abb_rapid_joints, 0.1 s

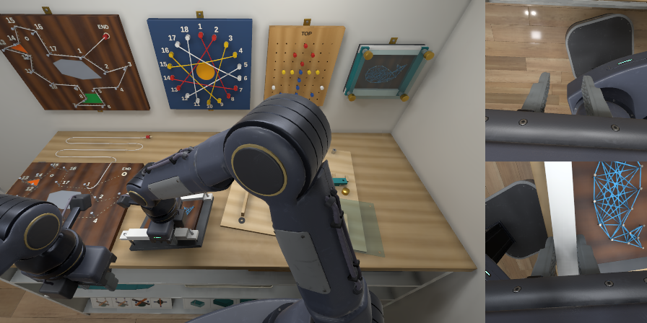R joints -51 45 -11 99 -9 50 -21, 372 73 107, 0 0 -100, 94 -35 0, 24. L joints -17 -13 3 129 -19 72 7, 254 200 221, 0 0 -100, -34 -94 0, 40. Torso joints 510. Base. Head -16 47. Camera 48 -21 703, 65 -19 -73, -28 -96 0
T_ROB_R: MoveAbsJ [-50.7,44.9,-11.0,99.1,-9.1,50.1,-20.9], vmax, fine, tool0;
T_ROB_R: g_MoveTo 23.8;
T_ROB_L: MoveAbsJ [-16.6,-12.6,3.3,129.1,-19.2,71.7,7.3], vmax, fine, tool0;
T_ROB_L: g_MoveTo 40.3;
Set_torso [510.0];
Set_base [0.0,0.0,0.0];
Set_head [-16.4,47.1];

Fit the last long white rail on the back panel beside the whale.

T_ROB_R: MoveAbsJ [-51.1,44.9,-11.3,99.3,-9.4,49.7,-20.6], vmax, fine, tool0;
T_ROB_R: g_MoveTo 13.1;
T_ROB_L: MoveAbsJ [-16.6,-12.6,3.3,129.1,-19.2,71.6,7.4], vmax, fine, tool0;
